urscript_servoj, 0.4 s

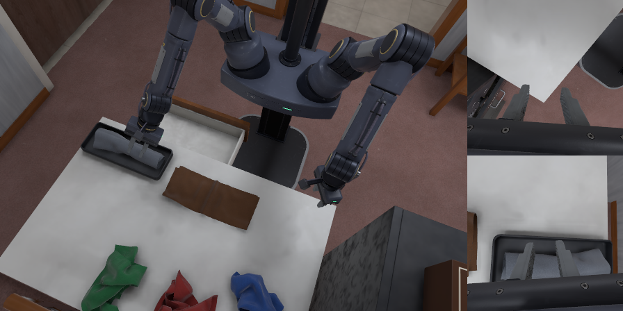R joints -11 43 -34 102 -52 9 26, 556 -365 938, 43 -29 -86, 10 -93 36, 30. L joints -3 37 -12 98 -19 45 -53, 484 255 952, 0 0 -100, -87 -50 0, 44. Torso joints 589. Base. Camera 959 98 1940, -45 -13 -88, -36 93 5
servoj([-0.1955, 0.7569, -0.5987, 1.7805, -0.9151, 0.1546, 0.4621]) # right
rq_move(186) # right
servoj([-0.0569, 0.6477, -0.2016, 1.7092, -0.3254, 0.7861, -0.9228]) # left
rq_move(152) # left
set_torso([0.589])
set_base([0.000, 0.000, 0.0000])

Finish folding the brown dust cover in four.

servoj([-0.1732, 0.7303, -0.2817, 1.6886, -0.6173, 0.5789, 0.4189]) # right
set_base([0.000, 0.000, -0.0002])
